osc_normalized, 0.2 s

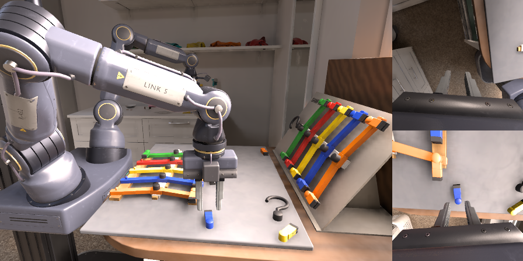R 514 -254 890, -1 0 -100, 99 15 -1, 31. L 380 430 984, 0 0 -100, -34 -94 0, 30. Base. Camera 544 -708 1190, -12 95 -27, 99 12 -2

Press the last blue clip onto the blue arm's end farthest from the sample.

[-0.002, -0.008, -0.005, 0.003, -0.008, 0.012, 0.44, 0.000, 0.000, 0.000, 0.000, 0.000, 0.000, 0.46, 0.000, 0.000, 0.000]
